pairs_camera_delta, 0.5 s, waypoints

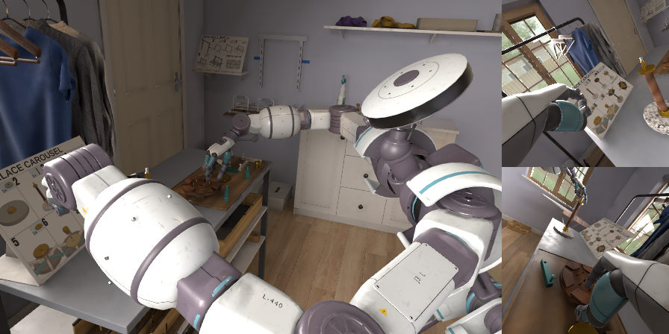R -151 38 1498, -22 96 18, -65 0 -76, 26, tips 21 26 153, 22 90 154, 9 54 93. L -382 113 764, -27 78 57, 64 59 -50, 0, tips 45 -96 117, 40 -136 150, 7 -49 81. Base. Camera 1469, 4 -93 -37

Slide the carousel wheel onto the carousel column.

R: position x=+0 y=+8 z=+3 grip=-5 thumb thumb_x=+0 thumb_y=+4 thumb_z=+0 index index_x=+1 index_y=-4 index_z=+0 middle middle_x=+0 middle_y=+1 middle_z=+0 | L: position x=+0 y=+0 z=+0 thumb thumb_x=+0 thumb_y=+0 thumb_z=+0 index index_x=+0 index_y=+0 index_z=+0 middle middle_x=+0 middle_y=+0 middle_z=+0 | base forward=+0 left=+0 turn_left=+0.0
